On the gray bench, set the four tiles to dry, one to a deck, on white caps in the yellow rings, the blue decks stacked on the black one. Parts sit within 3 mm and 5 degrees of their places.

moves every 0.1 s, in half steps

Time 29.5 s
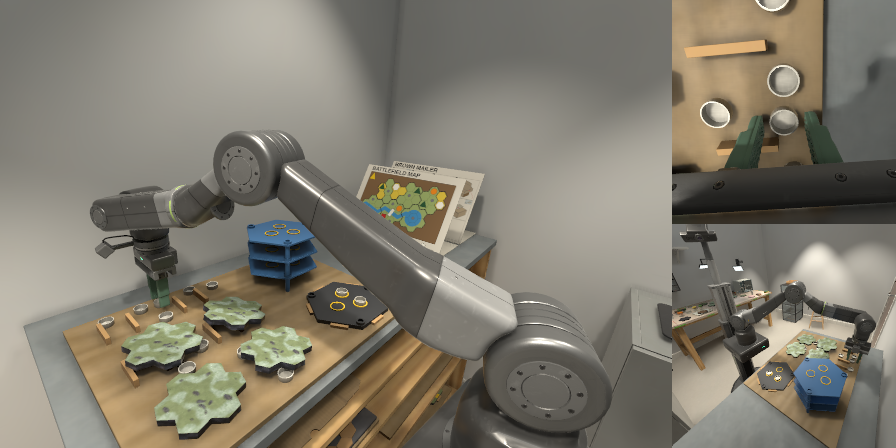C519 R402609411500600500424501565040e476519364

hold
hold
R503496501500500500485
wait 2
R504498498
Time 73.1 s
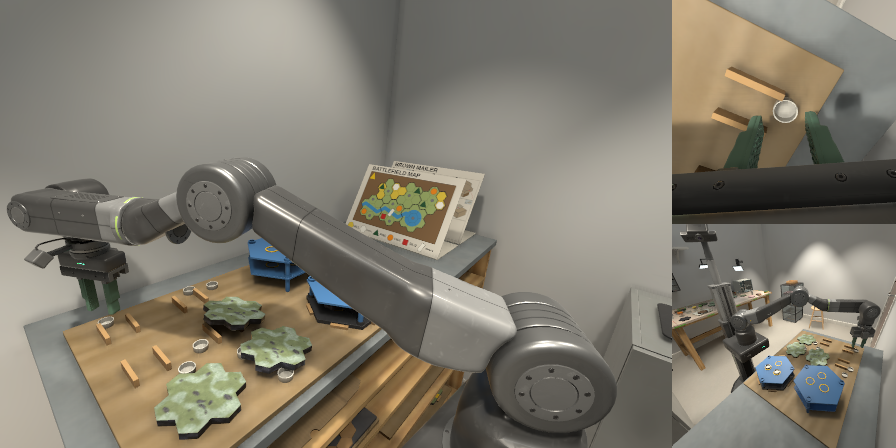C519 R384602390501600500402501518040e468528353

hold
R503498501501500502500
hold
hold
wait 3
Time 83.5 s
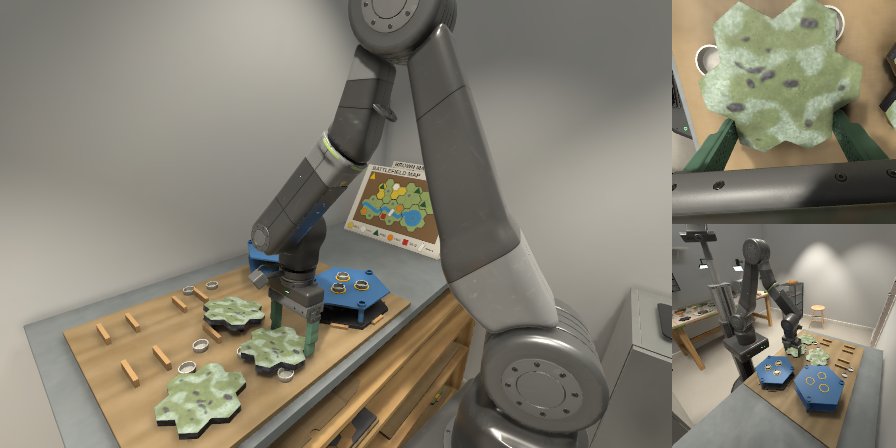C519 R484610382494599490425502566091e519472353

hold
hold
hold
hold
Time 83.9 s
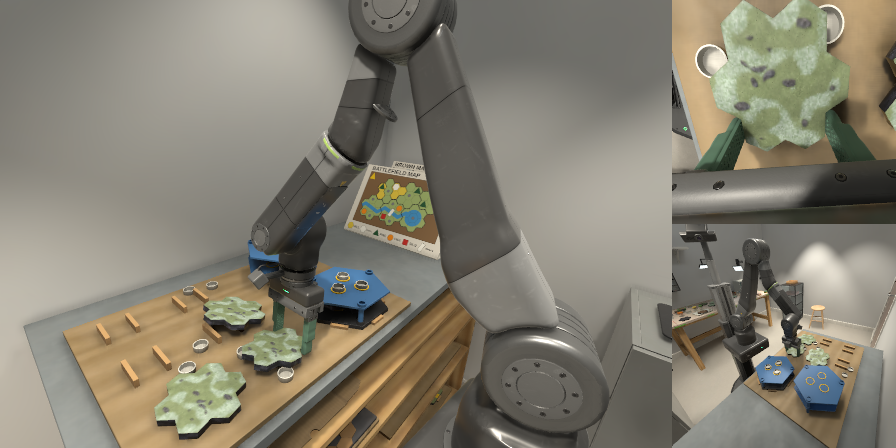C519 R484610382494599490425502566075e519472353

hold
hold
hold
R502486499
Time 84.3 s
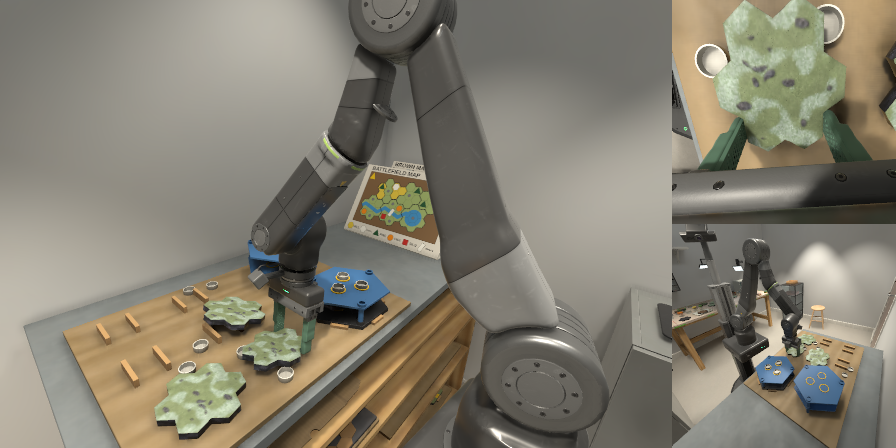C519 R484610382494599490425502566072e519472353

R503466503500500500496
R510438515500492500500
R521422530502484499500
R538428556506478500500
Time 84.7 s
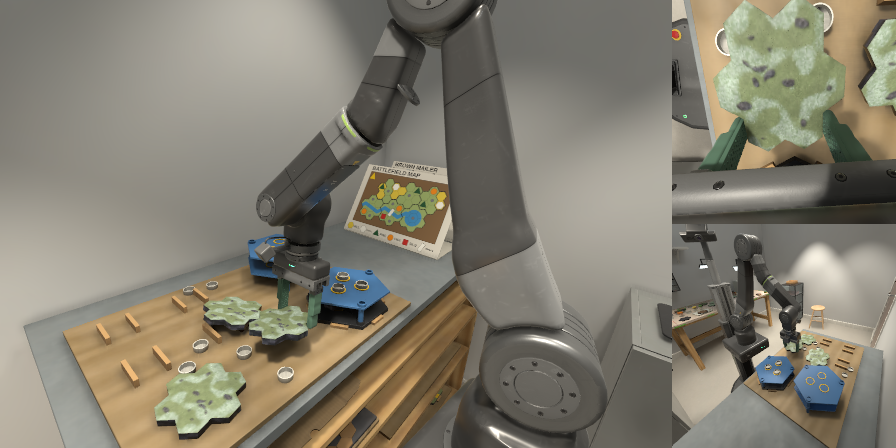C519 R487596387495599490420502559071e529467349

R551444577506472500500
R556464590507470497506
R558478595507468497500
R561486596508468499506
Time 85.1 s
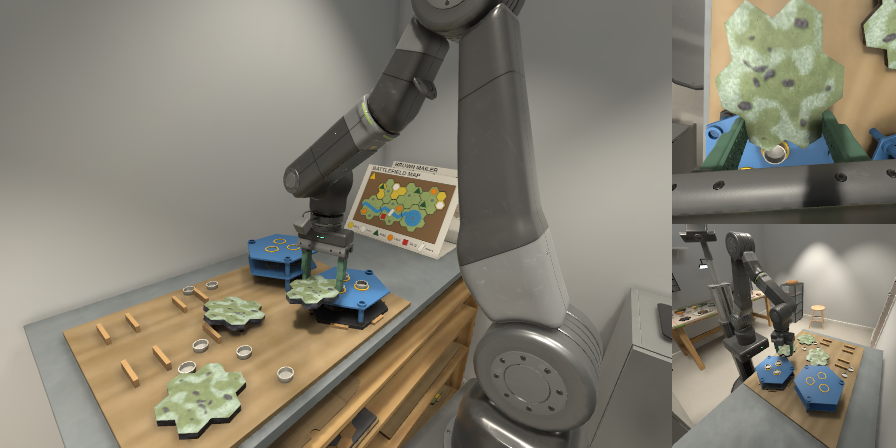C519 R497589403497600494409500542070e537465353

R561490596508470499500
R561492596507472497506
R557496591507474497500
R542510567506482498500
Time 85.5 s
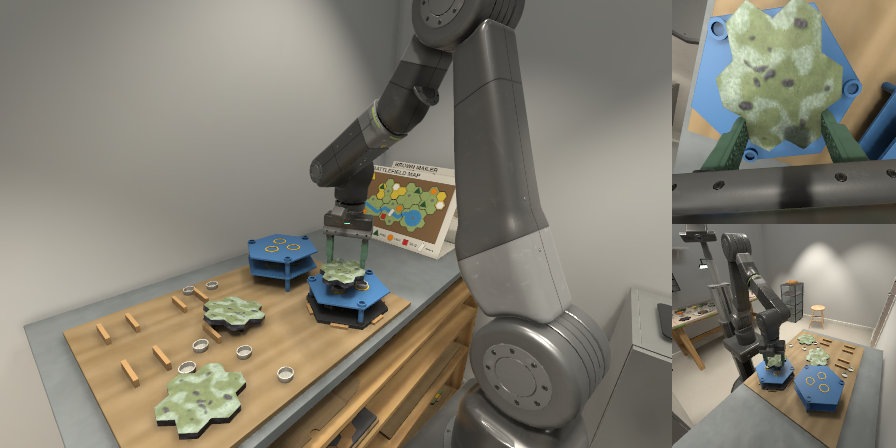C519 R512587426499600499402500520068e540467362

R524520538502492499506
R510514515
hold
R501500497503500501506
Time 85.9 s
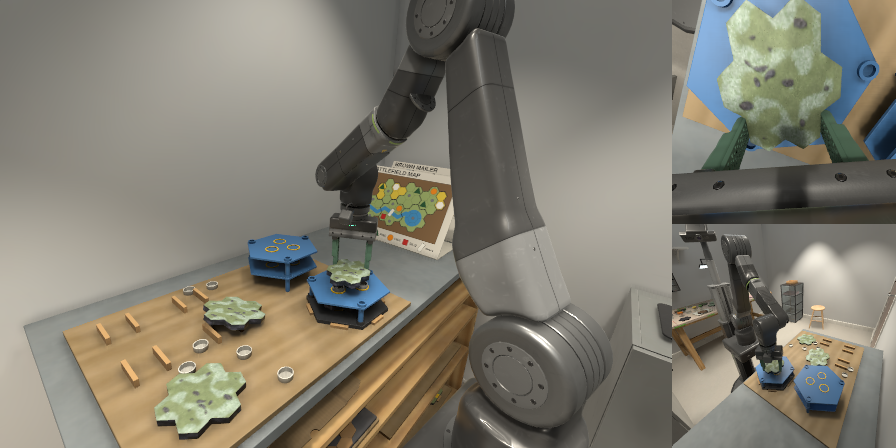C519 R514590429500600499402500518067e539469366

hold
R499498498500500500500
hold
R500500500500500500506
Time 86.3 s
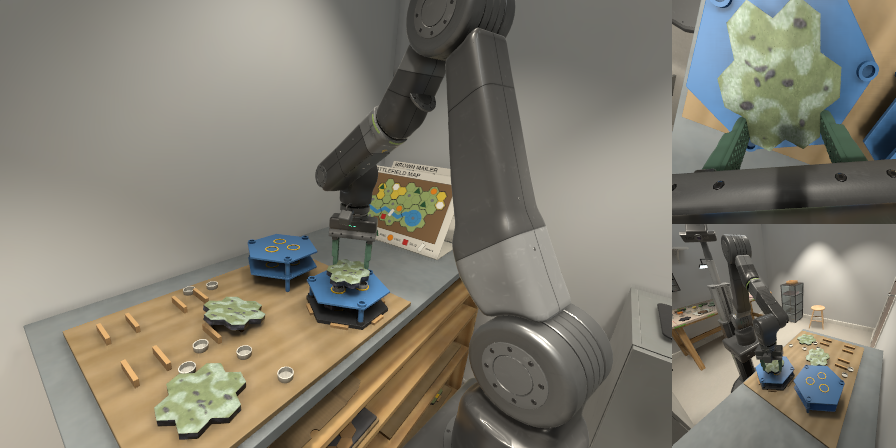C519 R514590429500600499402500518066e539469366

hold
R501508497502500499500
R501516497
R501516497
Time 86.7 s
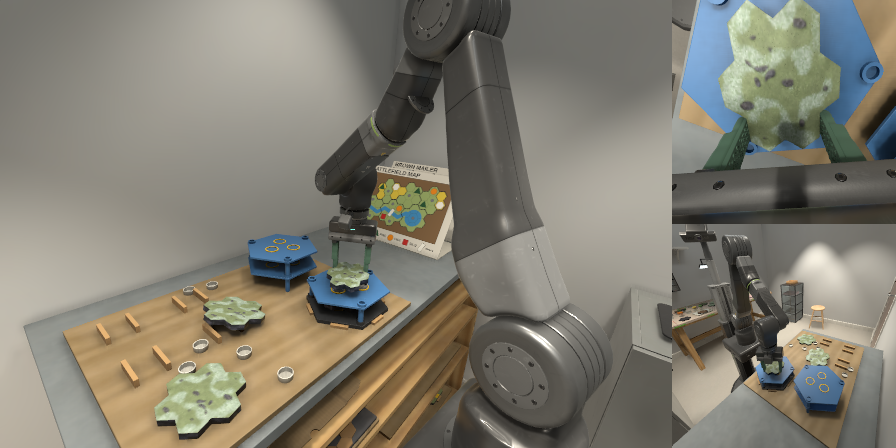C519 R514592429500600500402500518066e538469367

R501512497500500500535
R501506497
hold
hold
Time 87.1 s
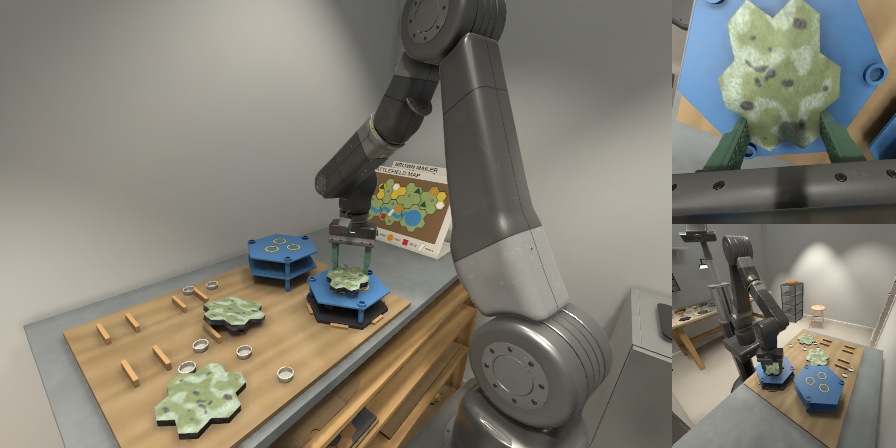C519 R514594429500600500402500518076e537470368

hold
hold
hold
hold
R500478500
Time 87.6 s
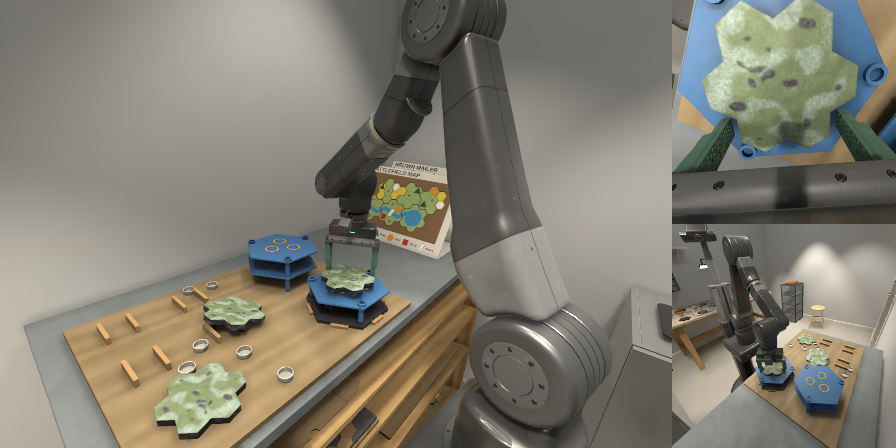C519 R514593429500600500402500518101e537470368

R493458503502500499460
R462450513503500501460
R429452527501500502460
R408466535
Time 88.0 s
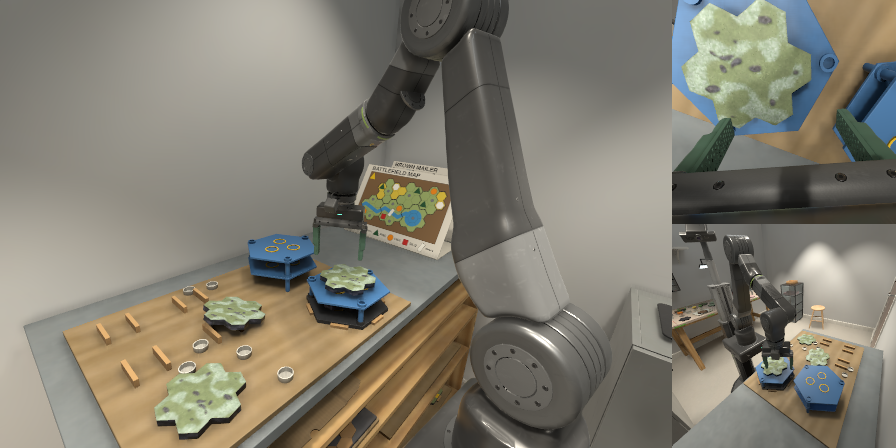C519 R503583434500600501402500518093e537469366

R399482539
R397490538500500500460
R398490537500500500472
R399490539
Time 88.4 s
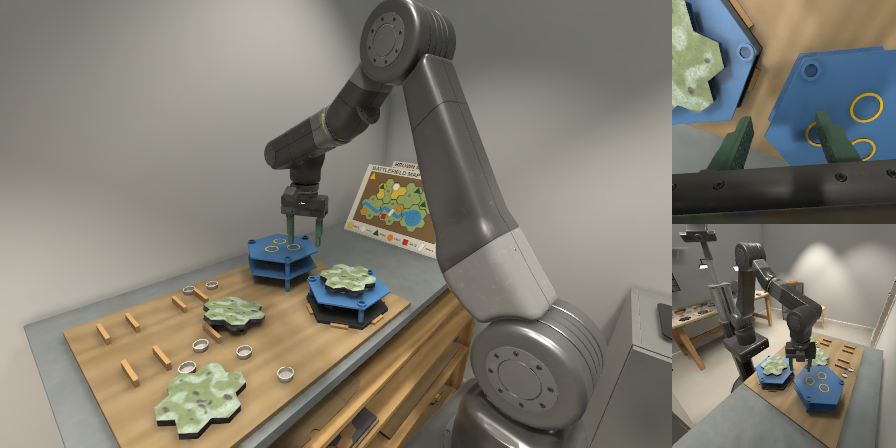C519 R481581443501600500402501518057e525477372

R399490539
R399490539
R399490539
R399494539
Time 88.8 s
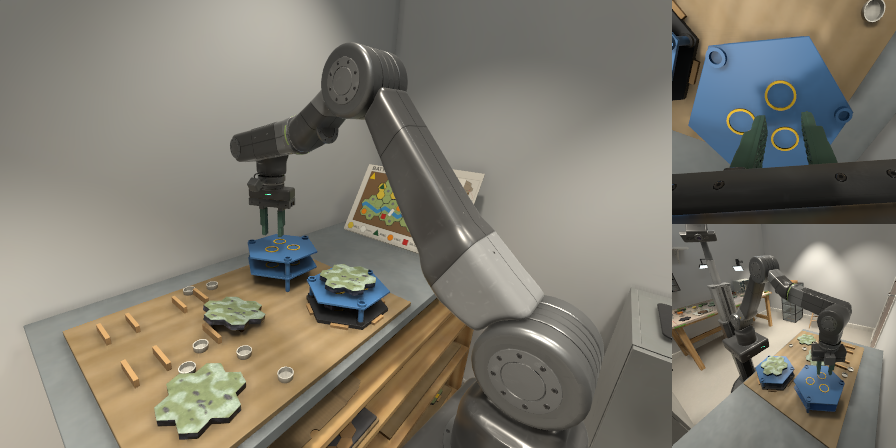C519 R458579452501600500402501518033e511489380

R405498537
R429510527499500503500
R458518515
R485512506
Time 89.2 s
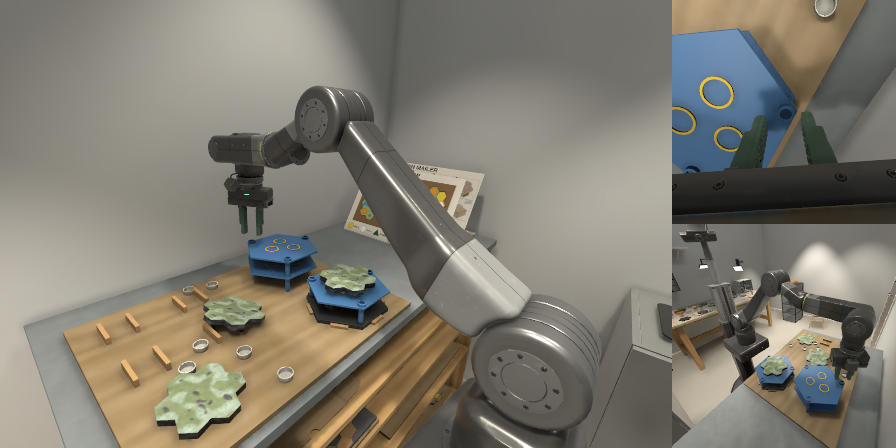C519 R445582457500600499402500519033e501502386

hold
hold
hold
hold
R502514499
